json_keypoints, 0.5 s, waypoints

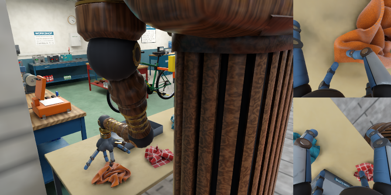R 462 -669 175, 0 0 -100, 0 100 0, 195, tips 0 -110 179, 109 0 179, 0 109 179, -109 0 179. L 658 -28 30, 0 0 -100, -99 14 0, 43, tips 0 32 179, 146 0 158, 0 -31 179, -146 0 157. Base. Camera -329 498 789, 72 -63 -29, -66 -75 -3
{"right": {"points": [462.3, -669.4, 294.7, 461.9, -776.8, 174.5, 462.2, -561.4, 174.9], "thumb": [0.0, -109.6, 178.9], "index": [109.4, 0.0, 179.0], "middle": [0.0, 109.4, 179.0], "ring": [-109.4, 0.0, 179.0]}, "left": {"points": [658.0, -27.6, 150.4, 626.7, -23.4, 30.4, 689.2, -32.5, 30.4], "thumb": [0.0, 31.6, 178.9], "index": [145.6, 0.0, 157.5], "middle": [0.0, -31.2, 178.7], "ring": [-146.0, 0.0, 157.2]}, "base": [0.0, 0.0, 0.000]}

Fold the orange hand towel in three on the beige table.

{"right": {"points": [462.5, -669.5, 294.6, 462.1, -776.9, 174.3, 462.3, -561.5, 174.9]}, "left": {"points": [658.1, -27.5, 141.5, 626.7, -23.3, 21.5, 689.4, -32.4, 21.5], "thumb": [0.0, 31.4, 178.3], "index": [145.7, 0.0, 157.9], "middle": [0.0, -31.6, 178.8], "ring": [-146.1, 0.0, 157.1]}, "base": [-0.1, 0.0, 0.000]}
